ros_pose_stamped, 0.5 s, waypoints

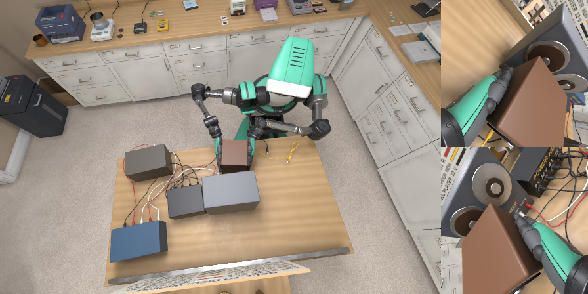R 474 -336 129, 52 80 -30, 63 -59 -51, 28, tips 56 103 75, 26 141 99, 4 152 103, -18 140 102, -40 122 86. L 475 -318 131, 23 -93 -30, -75 -36 55, 26, tips 52 -105 75, 26 -142 99, 5 -151 105, -18 -144 98, -41 -120 88. Base. Camera 870 -391 1110, -43 0 -90, 10 99 -5
right_pose: {position: {x: 0.4744, y: -0.3357, z: 0.1294}, orientation: {x: -0.786, y: -0.174, z: -0.422, w: 0.417}}
right_gripper: {position: 0.0284}
right_thumb: {thumb_x: 0.0559, thumb_y: 0.1032, thumb_z: 0.0753}
right_index: {index_x: 0.0255, index_y: 0.1412, index_z: 0.0992}
right_middle: {middle_x: 0.0036, middle_y: 0.1520, middle_z: 0.1034}
right_ring: {ring_x: -0.0182, ring_y: 0.1404, ring_z: 0.1020}
right_little: {little_x: -0.0404, little_y: 0.1219, little_z: 0.0865}
left_pose: {position: {x: 0.4755, y: -0.3179, z: 0.1313}, orientation: {x: 0.756, y: -0.283, z: 0.333, w: 0.487}}
left_gripper: {position: 0.0264}
left_thumb: {thumb_x: 0.0519, thumb_y: -0.1048, thumb_z: 0.0747}
left_index: {index_x: 0.0259, index_y: -0.1416, index_z: 0.0991}
left_middle: {middle_x: 0.0052, middle_y: -0.1507, middle_z: 0.1047}
left_ring: {ring_x: -0.0181, ring_y: -0.1444, ring_z: 0.0979}
left_little: {little_x: -0.0407, little_y: -0.1199, little_z: 0.0880}
base: {forward: 0.0000, left: 0.0000, turn_left: 0.000}

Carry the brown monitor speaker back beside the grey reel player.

right_pose: {position: {x: 0.4723, y: -0.3283, z: 0.1320}, orientation: {x: -0.784, y: -0.173, z: -0.422, w: 0.422}}
right_thumb: {thumb_x: 0.0545, thumb_y: 0.1047, thumb_z: 0.0736}
right_index: {index_x: 0.0265, index_y: 0.1432, index_z: 0.0972}
right_middle: {middle_x: 0.0040, middle_y: 0.1523, middle_z: 0.1031}
right_ring: {ring_x: -0.0196, ring_y: 0.1409, ring_z: 0.1006}
right_little: {little_x: -0.0395, little_y: 0.1225, little_z: 0.0848}
left_pose: {position: {x: 0.4680, y: -0.3267, z: 0.1337}, orientation: {x: 0.752, y: -0.285, z: 0.333, w: 0.493}}
left_gripper: {position: 0.0266}
left_thumb: {thumb_x: 0.0527, thumb_y: -0.1049, thumb_z: 0.0747}
left_index: {index_x: 0.0270, index_y: -0.1436, index_z: 0.0967}
left_middle: {middle_x: 0.0039, middle_y: -0.1481, middle_z: 0.1077}
left_ring: {ring_x: -0.0176, ring_y: -0.1446, ring_z: 0.0979}
left_little: {little_x: -0.0397, little_y: -0.1223, little_z: 0.0852}
base: {forward: 0.0004, left: 0.0000, turn_left: 0.001}
